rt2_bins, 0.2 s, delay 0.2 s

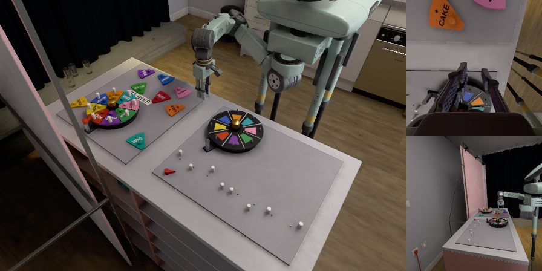R 470 -245 116, 0 1 -100, -100 -1 0, 30. Base. Camera 1235 345 855, -54 -43 -72, -61 79 -1

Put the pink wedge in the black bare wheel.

0 119 92 121 130 128 119 192 128 128 128
